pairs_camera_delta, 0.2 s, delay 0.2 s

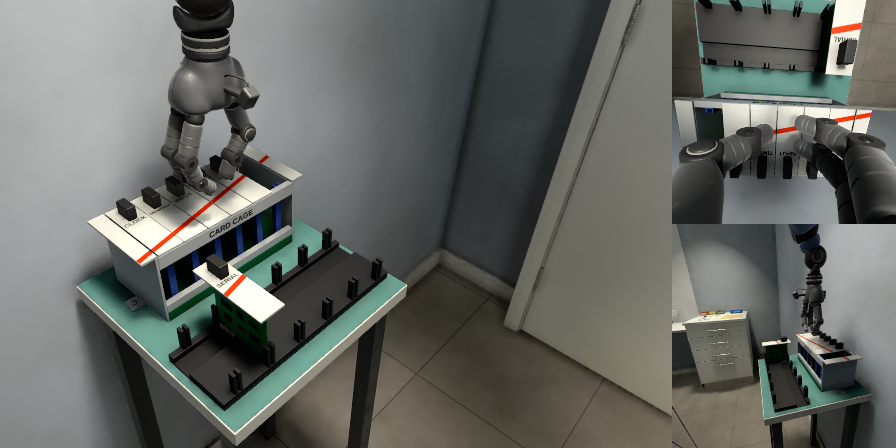R -178 -75 830, -7 80 59, -66 41 -64, 23, tips 0 -24 177, 15 22 178, -15 22 178. Camera 652, 4 -78 -62

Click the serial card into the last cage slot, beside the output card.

position x=+13 y=+60 z=-73 rotation rx=+0.2 ry=+0.1 rz=-0.1 grip=+1 thumb thumb_x=+0 thumb_y=+0 thumb_z=+0 index index_x=+0 index_y=+0 index_z=+0 middle middle_x=+0 middle_y=+0 middle_z=+0
